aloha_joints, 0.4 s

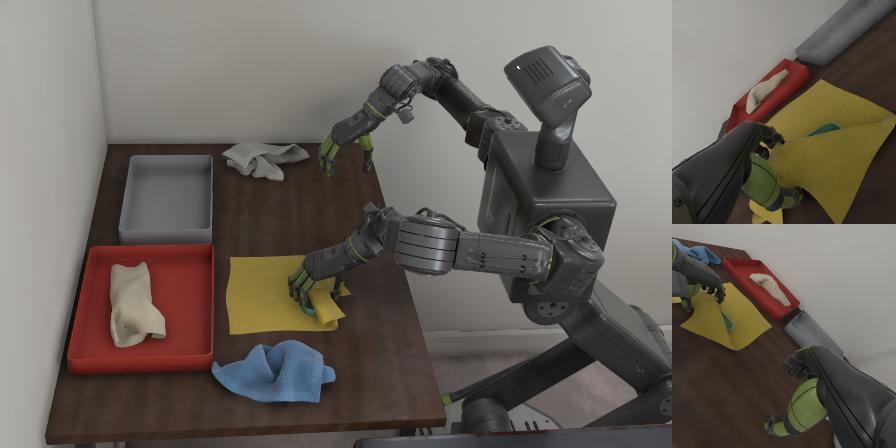R joints 93 77 -66 136 -98 83 -133, 375 -255 954, 1 -1 -100, 98 21 1, 70, tips 15 5 124, 21 90 126, 4 89 125, -13 90 121, -28 92 108. L joints 112 18 -120 119 49 -70 112, 469 24 825, 15 0 -99, -99 4 -15, 60, tips 15 -9 125, 21 -85 125, 4 -83 126, -13 -75 122, -27 -72 109. Torso joints 282. Base. Camera 640 1392 1935, -12 -82 -56, -99 11 6
[1.953, 0.319, -2.101, 2.075, 0.857, -1.221, 1.957, 0.63, 0.015, -0.009, 0.125, 0.021, -0.085, 0.125, 0.004, -0.083, 0.126, -0.013, -0.075, 0.122, -0.027, -0.072, 0.109, 1.620, 1.348, -1.145, 2.370, -1.704, 1.449, -2.326, 0.73, 0.015, 0.005, 0.124, 0.021, 0.090, 0.126, 0.004, 0.089, 0.125, -0.013, 0.090, 0.121, -0.028, 0.092, 0.108, 0.282, 0.000, 0.000, 0.000]

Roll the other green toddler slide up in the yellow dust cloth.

[1.953, 0.319, -2.101, 2.075, 0.857, -1.221, 1.958, 0.46, 0.015, -0.019, 0.124, 0.021, -0.080, 0.125, 0.004, -0.080, 0.125, -0.013, -0.079, 0.122, -0.027, -0.081, 0.109, 1.620, 1.348, -1.145, 2.371, -1.704, 1.449, -2.325, 0.73, 0.015, 0.004, 0.124, 0.021, 0.090, 0.126, 0.004, 0.089, 0.125, -0.013, 0.090, 0.121, -0.028, 0.092, 0.109, 0.282, 0.000, 0.000, 0.000]
